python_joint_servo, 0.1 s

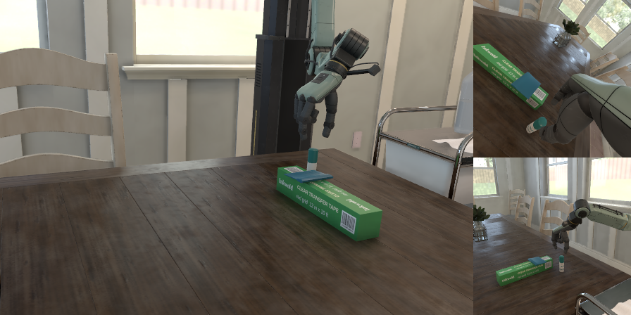R joints 20 12 98 -32 -89 55, 551 -272 143, 1 -1 -100, 17 -98 1, 38, tips 19 17 149, 19 94 150, 8 53 89, -13 48 80. Torso joints 738. Camera 1585 -943 428, -88 38 -29, 38 92 5
arm.servo_j([0.343, 0.210, 1.702, -0.554, -1.551, 0.964])
arm.gripper.move(0.038)
arm.move_thumb(0.019, 0.017, 0.149)
arm.move_index(0.019, 0.094, 0.150)
arm.move_middle(0.008, 0.053, 0.089)
arm.move_ring(-0.013, 0.048, 0.080)
torso.move(0.738)

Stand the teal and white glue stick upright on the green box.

arm.servo_j([0.342, 0.192, 1.708, -0.549, -1.544, 0.965])
arm.gripper.move(0.037)
arm.move_index(0.019, 0.095, 0.150)
arm.move_middle(0.008, 0.053, 0.090)
arm.move_ring(-0.013, 0.049, 0.079)
